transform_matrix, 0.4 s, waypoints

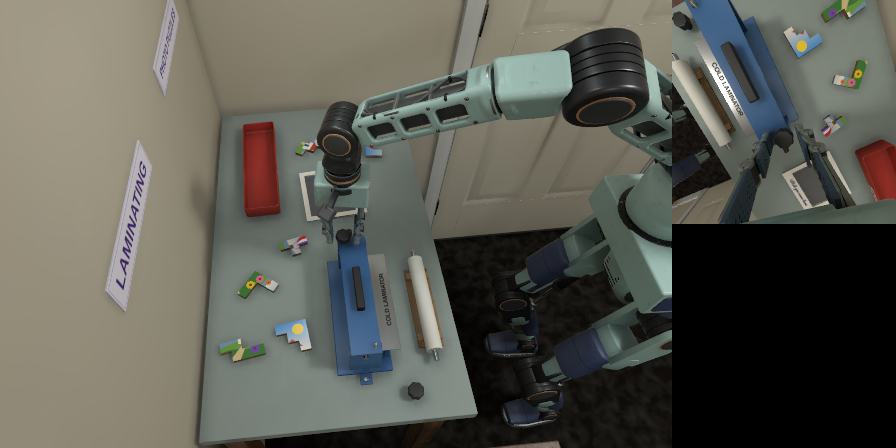R 633 -34 136, 1 1 -100, 99 -12 0, 41. Base. Camera 654 500 925, -1 -58 -82, -100 5 -2
matrix: 0.121 0.993 0.005 0.633 0.993 -0.121 0.014 -0.034 0.014 0.003 -1.000 0.136; gripper: 0.041
base: 0.000 0.000 0.000

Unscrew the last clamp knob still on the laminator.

matrix: 0.848 0.529 0.008 0.633 0.529 -0.848 0.010 -0.034 0.013 -0.004 -1.000 0.137
